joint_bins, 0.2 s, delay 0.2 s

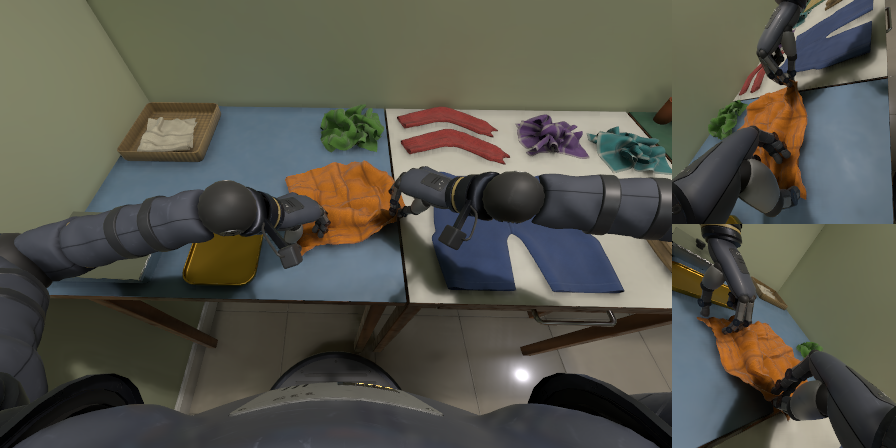R joints 89 64 -112 130 35 -29 51, 454 -129 53, 18 18 -97, 69 68 26, 0, tips 15 39 125, 25 49 125, 7 51 127, -10 43 56, -22 42 51. L joints 52 44 -71 133 42 -71 38, 398 57 28, 0 -1 -100, -71 71 -1, 40, tips 15 -19 124, 24 -74 125, 6 -74 125, -10 -40 66, -22 -39 58. Torso joints 618. Base. Head 0 57. Camera 120 0 516, 54 0 -84, 0 -100 0

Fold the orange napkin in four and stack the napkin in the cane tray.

128 128 128 128 128 128 128 0 128 128 128 128 128 128 128 128 128 128 128 128 128 128 128 128 127 128 128 127 126 129 107 128 128 128 128 128 128 128 128 128 128 128 128 128 128 128 128 128 128 128 128 128
